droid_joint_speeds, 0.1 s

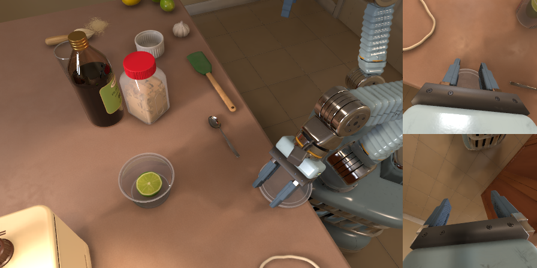R joints -22 10 2 67 -20 110 18, 424 -202 928, 0 0 -100, 0 100 0, 94. L joints 56 -27 14 92 -18 63 -163, 286 547 938, 33 52 -79, 86 -51 1, 45. Torso joints 246. Camera 303 863 1534, 24 -54 -81, -91 -40 0

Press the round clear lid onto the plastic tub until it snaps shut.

[0.00, 0.00, 0.00, 0.01, 0.00, -0.01, 0.00, 0.00, -0.42, -0.39, -0.30, 0.18, 0.16, 0.11, 0.16, 0.76, 0.002]
